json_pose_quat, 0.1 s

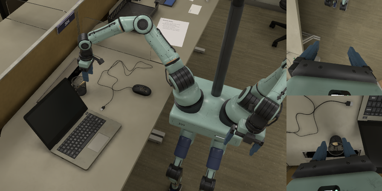R 14 -662 142, 0 0 -100, 99 13 0, 51. L 296 167 329, 4 -18 -98, -6 98 -19, 94. Camera 1181 99 1404, -65 -25 -72, -39 92 3
{"right": {"position": [0.014, -0.662, 0.142], "rotation": [0.001, 0.658, 0.753, 0.000], "gripper": 0.051}, "left": {"position": [0.296, 0.167, 0.329], "rotation": [0.019, -0.031, 0.995, -0.093], "gripper": 0.094}}

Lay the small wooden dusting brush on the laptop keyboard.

{"right": {"position": [0.015, -0.664, 0.140], "rotation": [0.001, 0.657, 0.753, -0.001]}}
